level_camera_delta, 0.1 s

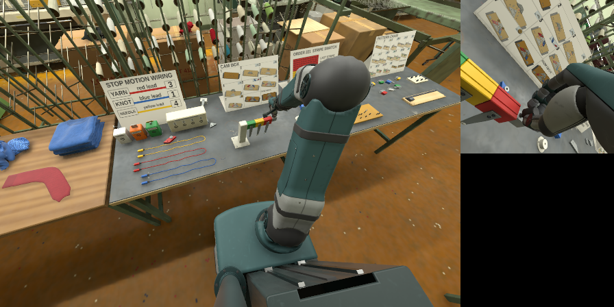R 240 582 649, 25 96 13, -16 -9 98, 10, tips 15 35 124, 21 60 125, 4 60 125. Base. Camera 758, 0 83 55, 100 0 0

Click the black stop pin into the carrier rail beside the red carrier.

R500510500500500500490t503519493i499489496m500494497 B500500500
